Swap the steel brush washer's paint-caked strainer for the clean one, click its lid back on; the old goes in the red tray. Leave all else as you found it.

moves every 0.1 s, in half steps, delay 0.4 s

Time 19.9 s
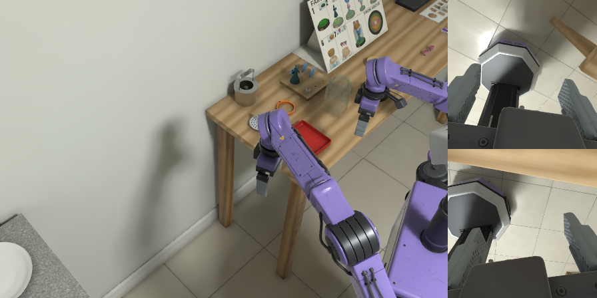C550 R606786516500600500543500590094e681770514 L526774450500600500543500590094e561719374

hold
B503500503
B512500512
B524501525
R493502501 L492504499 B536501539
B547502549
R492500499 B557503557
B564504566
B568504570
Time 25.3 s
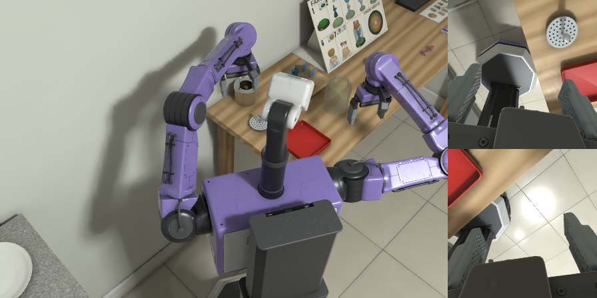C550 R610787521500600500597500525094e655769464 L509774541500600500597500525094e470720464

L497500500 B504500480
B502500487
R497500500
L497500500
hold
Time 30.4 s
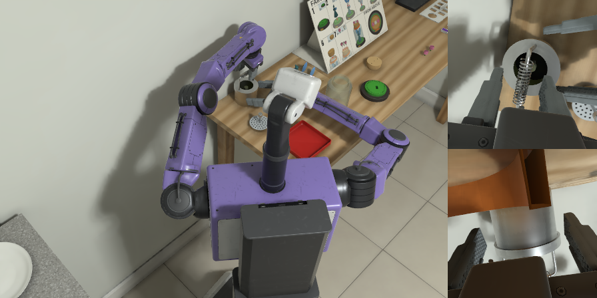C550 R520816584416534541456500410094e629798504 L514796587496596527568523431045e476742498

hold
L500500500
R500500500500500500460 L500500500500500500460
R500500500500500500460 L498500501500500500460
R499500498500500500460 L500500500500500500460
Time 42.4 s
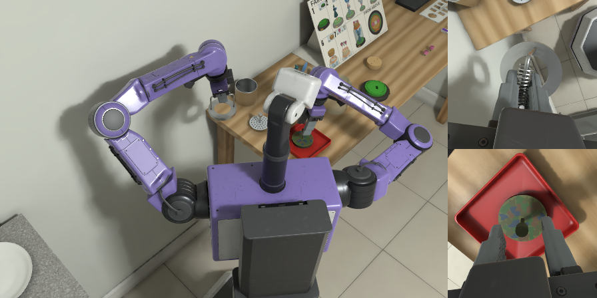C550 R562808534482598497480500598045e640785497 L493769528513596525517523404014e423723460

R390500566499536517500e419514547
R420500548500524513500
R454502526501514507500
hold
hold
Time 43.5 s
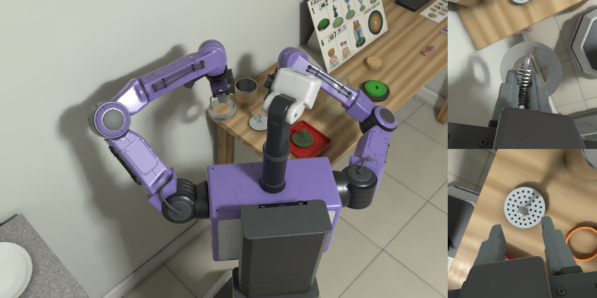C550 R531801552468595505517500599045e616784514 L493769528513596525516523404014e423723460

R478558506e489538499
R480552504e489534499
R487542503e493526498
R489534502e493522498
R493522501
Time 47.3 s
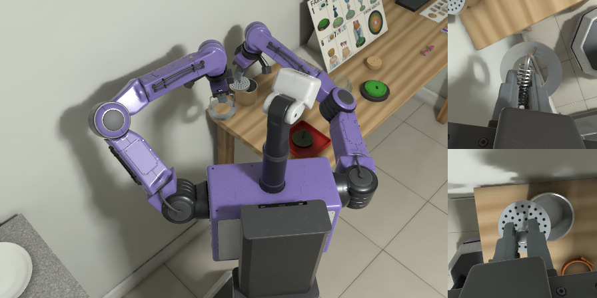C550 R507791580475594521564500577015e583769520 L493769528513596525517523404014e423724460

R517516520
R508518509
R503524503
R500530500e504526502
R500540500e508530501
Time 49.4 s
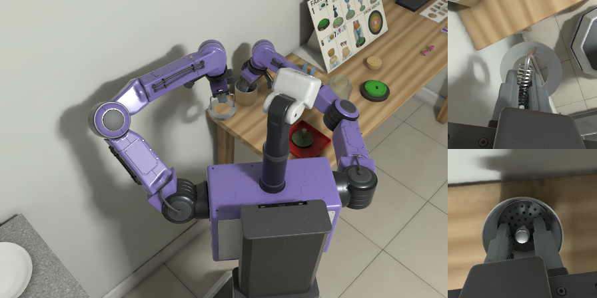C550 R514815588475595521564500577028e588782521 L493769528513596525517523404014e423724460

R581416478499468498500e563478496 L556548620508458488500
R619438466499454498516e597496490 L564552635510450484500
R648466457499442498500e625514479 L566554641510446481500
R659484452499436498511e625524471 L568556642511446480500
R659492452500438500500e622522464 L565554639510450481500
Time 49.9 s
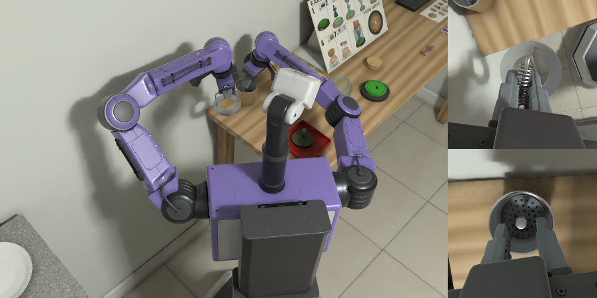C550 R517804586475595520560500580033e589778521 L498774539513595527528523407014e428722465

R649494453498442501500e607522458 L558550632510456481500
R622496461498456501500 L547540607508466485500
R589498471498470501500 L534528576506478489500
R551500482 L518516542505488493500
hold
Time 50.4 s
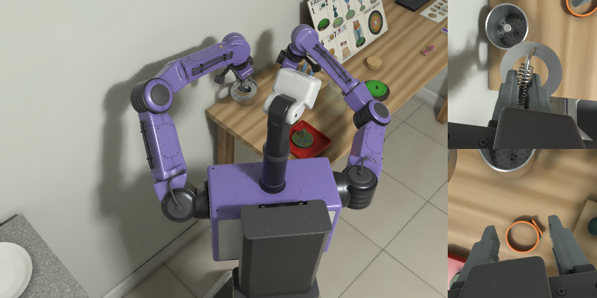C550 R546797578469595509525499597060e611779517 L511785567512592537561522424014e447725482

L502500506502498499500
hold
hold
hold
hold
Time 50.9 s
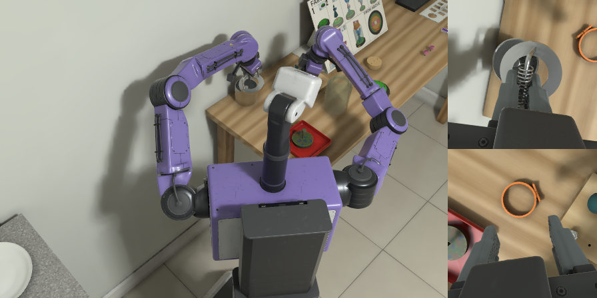C550 R560797574467594504509499600060e623781511 L516790579513590541572520433014e458730491

L488502510
L477506522
L468510533500498500500
L466514534
L476518524e491522511
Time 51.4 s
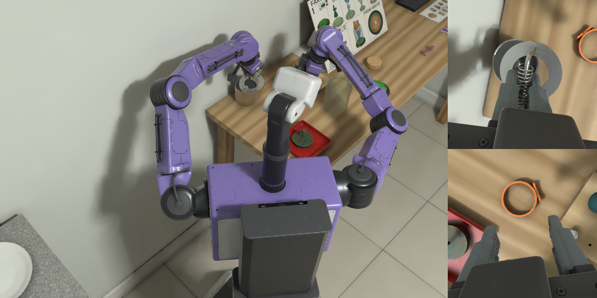C550 R560797574467594503509500600060e623781511 L517790579512590541572521433014e458730491

L486522512
L497522503
L501520502
L504512505
L507508508
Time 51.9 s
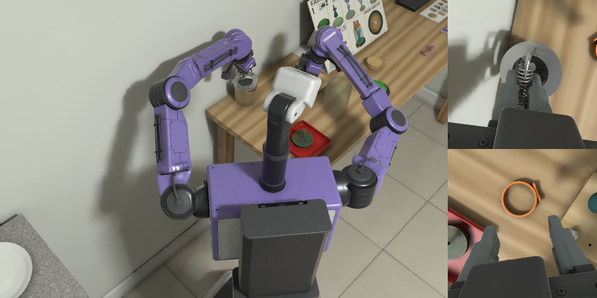C550 R560797574467594503509500600060e623781511 L511792585512590541572520434014e457733493

L508504509497500505500
L511504509492500509500
L513506509487500516500
L512508511483500520500
L512510511481500521500
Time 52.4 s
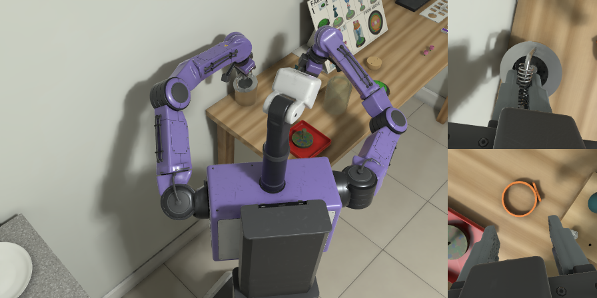C550 R560797574467594503509500600060e623781511 L511795586512590541572521434014e457735494

L511510509483500520500
L508508506489500515500
L504506502
L500506500
L499508498
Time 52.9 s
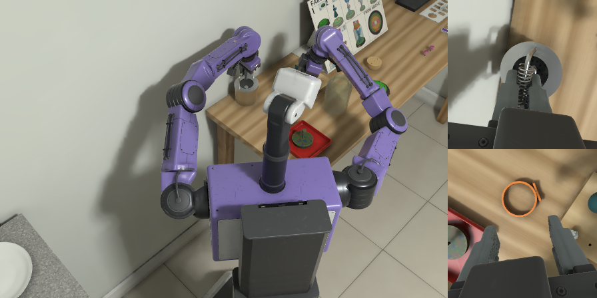C550 R560797574467594503509500600060e623781511 L514797588501595531570522432014e468741499

hold
hold
L500508500
hold
hold
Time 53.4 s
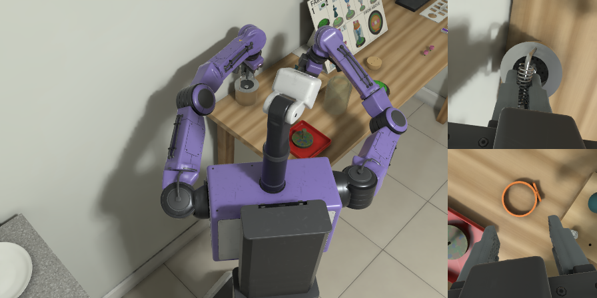C550 R560797574467594503509500600060e623781511 L514798588497596528569523431014e474746500

L500518500
L500526500
L500532500
L500536500
L500536500
L502532499
L502518499
L502504499
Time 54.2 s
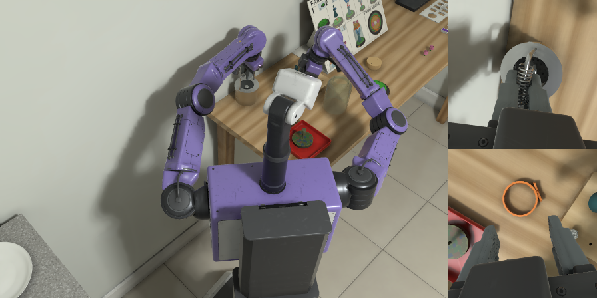C550 R560796573467594504509499600060e623781511 L514798589496595530569524431014e474746500

L502494499
L502486499
L502484499
hold
L502490499500500500500
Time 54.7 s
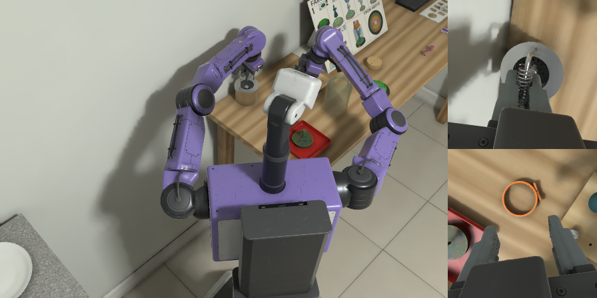C550 R560797574467594503509500600060e623781511 L514799589496596529569523431014e474746500

hold
hold
hold
L499498498
hold
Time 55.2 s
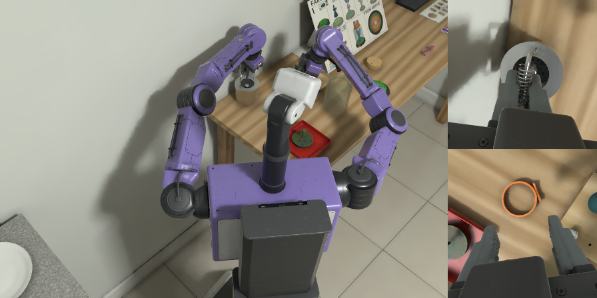C550 R560797574467594503509500600060e623781511 L514797588496596528569523431014e475746500

L499500498
L499504498
L500506500500500500536
hold
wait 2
L500496497
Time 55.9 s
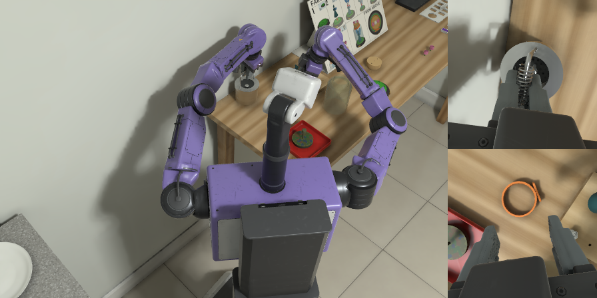C550 R560797574467594503509500600060e623781511 L514798589496596528569523431015e475746500

L500482494
L502456487500500500510
L501426480
L503402473500500500509
L502388469
L504398470
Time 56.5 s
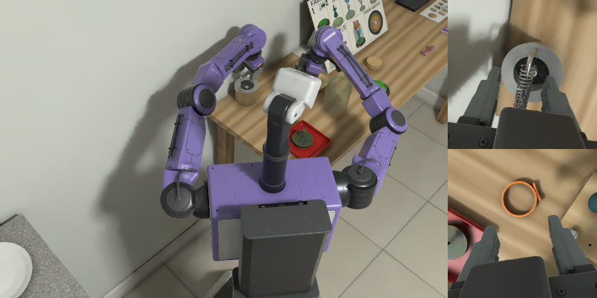C550 R560797574467594503509500600060e623781511 L514798588496596528569522431050e475746500

L504420478
L502450487
L500474494
hold
hold
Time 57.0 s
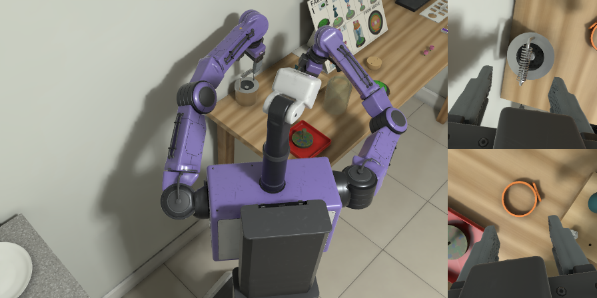C550 R560797574467594503509500600060e623781511 L515779584496596528569523431069e476739496

hold
hold
hold
hold
hold
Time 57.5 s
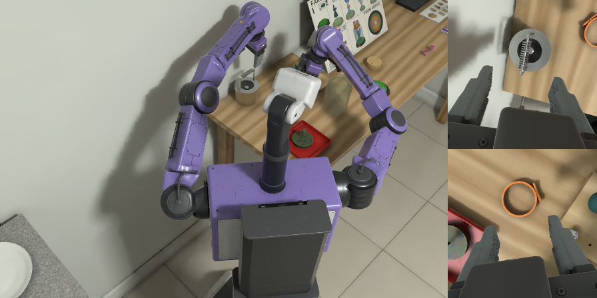C550 R560797574467594503509500600060e623781511 L515773582496596528569523431069e477738495

hold
hold
hold
hold
hold
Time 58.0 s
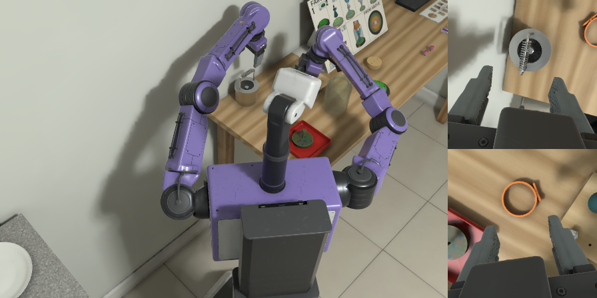C550 R560797574467594503509500600060e623781511 L515773582496596528569523431069e477738495

hold
hold
hold
hold
hold
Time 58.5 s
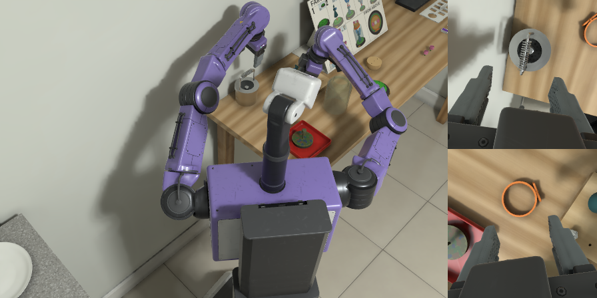C550 R560797574467594503509500600060e623781511 L515773582496596528569523431069e477738495

done
